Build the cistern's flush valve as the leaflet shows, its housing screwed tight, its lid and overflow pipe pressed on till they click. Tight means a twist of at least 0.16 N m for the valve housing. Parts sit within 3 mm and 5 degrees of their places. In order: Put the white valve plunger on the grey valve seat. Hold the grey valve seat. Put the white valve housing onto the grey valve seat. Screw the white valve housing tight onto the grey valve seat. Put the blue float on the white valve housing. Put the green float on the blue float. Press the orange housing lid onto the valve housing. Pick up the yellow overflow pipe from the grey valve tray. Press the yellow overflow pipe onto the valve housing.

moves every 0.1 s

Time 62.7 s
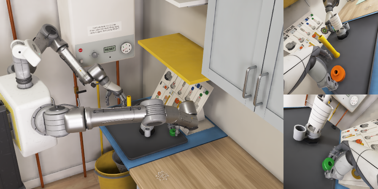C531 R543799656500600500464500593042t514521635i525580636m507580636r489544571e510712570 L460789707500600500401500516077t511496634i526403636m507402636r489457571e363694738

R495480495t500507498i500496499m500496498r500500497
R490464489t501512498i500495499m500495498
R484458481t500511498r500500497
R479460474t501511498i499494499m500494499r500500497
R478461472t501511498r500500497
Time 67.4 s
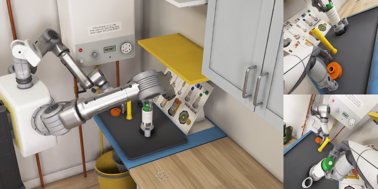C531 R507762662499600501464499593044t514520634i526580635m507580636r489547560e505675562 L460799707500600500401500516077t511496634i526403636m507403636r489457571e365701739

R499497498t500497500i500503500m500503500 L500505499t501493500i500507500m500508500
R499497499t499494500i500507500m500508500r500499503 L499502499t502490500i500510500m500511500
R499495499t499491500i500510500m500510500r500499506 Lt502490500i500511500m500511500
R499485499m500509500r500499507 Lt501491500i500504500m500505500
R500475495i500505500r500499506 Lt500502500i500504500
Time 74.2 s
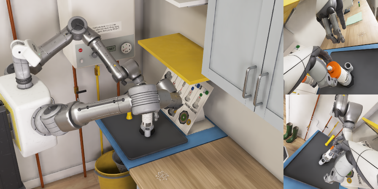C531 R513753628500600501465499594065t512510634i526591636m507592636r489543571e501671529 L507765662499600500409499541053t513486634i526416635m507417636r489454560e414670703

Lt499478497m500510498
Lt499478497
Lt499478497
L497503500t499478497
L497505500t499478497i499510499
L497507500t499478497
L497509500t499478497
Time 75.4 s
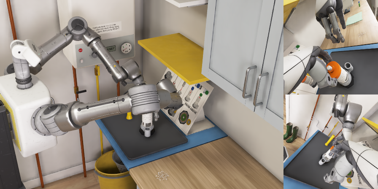C531 R513753628500600501465499594065t512510634i526591636m507592636r489543571e502671529 L507766662499600500409499541053t513486634i526417636m507417635r489454560e414671703

L497492500500500500500t500477497e499495498
L497491500t500478497i498511498
L497492500t499479497
Lt499480497i498510498
Lt499481498m500509498
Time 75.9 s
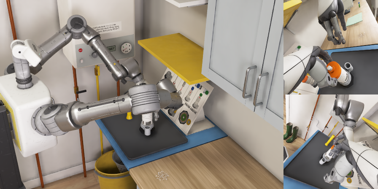C531 R513753628500600501465499594065t512510634i526591636m507592636r489543571e501671529 L507763662499600500409499541054t513486634i526416635m507416636r489454560e413668702

Lt499481498
Lt499480497
Lt500479497m500510498
Lt500478497
Lt500479497
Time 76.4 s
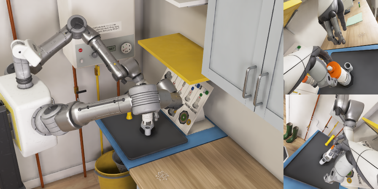C531 R513753628500600501465499594065t512510634i526591636m507592636r489543571e501671529 L507763662499600500409499541054t513486634i526416635m508416636r489454560e413668702

Lt500483498i499508499m500508498
L498502500t500493500i500503500m500503500
L498505500t500501500i500499500m500499500
L498505499
L498503499i500499500m500499500
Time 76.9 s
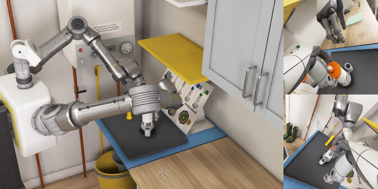C531 R513753628500600501465499594065t512510634i526591636m507592636r489543571e501671529 L507765662499600500409499541057t512488634i526415635m507415636r489454560e414669702

L497501500t500501500i500499500m500499500
L497497500t500502500i500497500m500497500
L497481500t499506500i500494500m500492499r500501503
L496464502500499500500t499507500i500491500m500488499r500502506e490483499
L486472514500493500500t499508500i500489500m499489499r500503507e484478501
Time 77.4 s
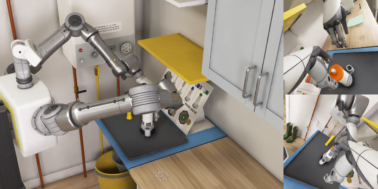C531 R513753628499600501465499594065t512510634i526591636m507592636r489543571e501671529 L506756663499600500408500539072t511494634i526407636m508405635r489455564e411665702

L474491529500486500500t500498500i500502500m499503500r500502509e478484510
L468503536500483500500t501492500i500510500m499511500e472500526
L468506538500483500500t502490500m500512500e469512535
L468507538499483500500t502490500i500504500m500506500e469515533
L469506537499483500500t501491500i500504500m500504500e469514529
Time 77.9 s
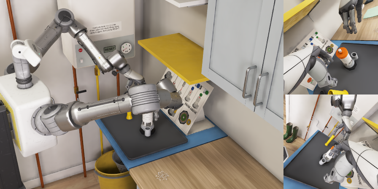C531 R513753628500600501465499594065t512510634i526591636m507592636r489543571e501671529 L490757683500600499400500508055t513485634i526414636m507414635r489457572e394665716

L472505532500485500500t500497500i500504500m500504500e473511522
L476504526500488500500t500497500e478508516
L483503519500491500500t500495499i499504499m500503499r500500499
L489501513500494500500t500499500i500501500m500501500r500499500
L494501506t500499500
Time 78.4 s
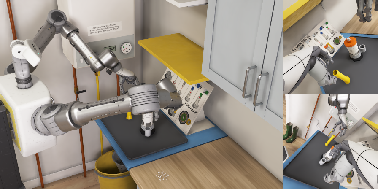C531 R513753628500600501465499594065t512510634i526591636m507592636r489543571e501671529 L481759694501600499400501490045t514479634i526419635m507418635r489456571e382669725

L497500503500499501500t500501500i500499500
hold
Lr500501500
L498499499
hold
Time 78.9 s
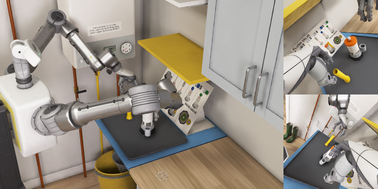C531 R513753628500600501465499594065t512510634i526591636m507592636r489543571e501671529 L480759695500600499401500490045t514480634i526419635m507418635r489457572e381669725

L498501500
L499509500501500499500
L500519500
L500523500
L499521500500500500500t500499500i500501500m500501500
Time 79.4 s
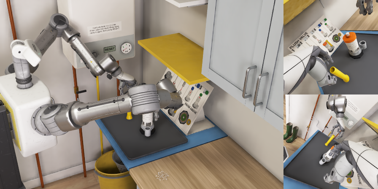C531 R513753628500600501465499594065t512510634i526591636m507592636r489543571e501671529 L481766695501600500401501490045t514480634i526419635m507418635r489457572e383675727

L498514500t501496500i500504500m500505500
L498507499t501492500i500508500m500508500
Lt502490500i500510500m500510500
Lt502490500i500511500m500511500
Lt501491500i500509500m500505500
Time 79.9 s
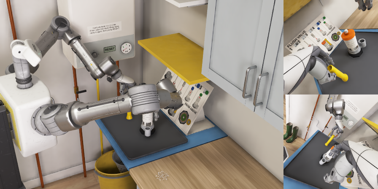C531 R513753628500600501465499594065t512510634i526591636m507592636r489543571e501671529 L481770695501600500401501490022t515469634i526431635m507431635r489457572e384679728

Lt500498500i500504500m500505500
Lt500502500i499500500m500501500
Lt500496499i499502499m500504499r500500499
Lt501488496i499505498m500505497r500500497
L499499500t500492498i500504499m500504498
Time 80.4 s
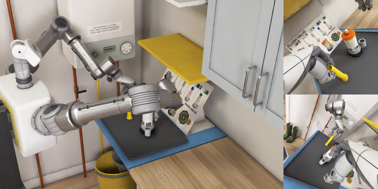C531 R513753628500600501465499594065t512510634i526591636m507592636r489543571e501671529 L481770695500600500401500490018t516467634i525433635m507433635r489457570e384679728

Lt500492498i500504499m500504498r500500497
Lt500492498i499505499m500505498r500500497
Lt500491498i499506499r500500497
Lt500490498m500506499r500500497
L499494500499500499500t500490497r500499497e499496499
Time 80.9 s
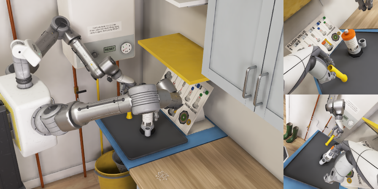C531 R513753628500600501465499594065t512510634i526591636m507592636r489543571e501671529 L481770695501600500401501490017t516467634i525434635m507434635r489457565e384679728

L498482500495500496500t500490497m500506498r500499497e490493501
R498498501502501502500t501503500i500497500m500497500 L496476501491501494500t500489497r500499497e480497507
R496496505506503508500t501505500i500495500m500495500 L495480502488501492500t500490497e475510513
R495495508509505512500m500495500 L495487502486502490500t501488497i499506498r500499498e473521516
R497496509511506514500t501504500i500495500m500495500 L495490503485502489500t501486496i499507497m499507497e472526516
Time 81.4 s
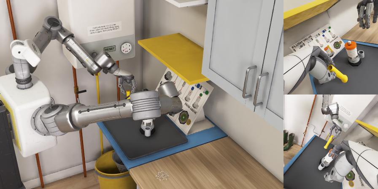C531 R511752631487599510470486595056t513514634i526587636m507587636r489543571e503675526 L480760694514597481401513491016t516467634i525435635m507434635r489455561e372681733

R497496509511506514500t501504500i500495500m500495500 L495489503485501489500t501484495i499508497m499508497r500498499
R496496508511506514500t501504500 L496489502485501489500t501484495
R495495508511506514500t500501500i500499500m500499500 L495490502485502489500t501484495m500507497
R496496508511507514500t500508499i500496499m500496499r500501499 L495490502484502489500t501485496
R496496508511507514500t500501500i500499500m500499500r500500501 L495490502484502489500t501485496
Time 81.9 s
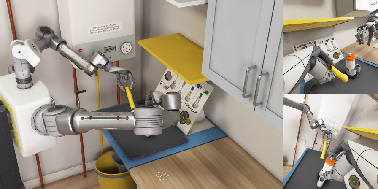C531 R509749637464588531488463592044t514521634i526581635m507582635r489544571e505688521 L479754695532583455405529488016t516467634i526435635m507435635r489454561e358697739

R496497508511506514500t500505499i500497499m500496499r500501500 L496490502485502489500t501485496
R495497509511506514500t500498500i500502500m500501500r500500501 L496491502485501489500t501484495
R495497509511506514500 L496491501484501489500t501484495
R495497509511506514500 L496491501484502489500t501484495
R495497509511506514500 L496491501485502489500t501484495
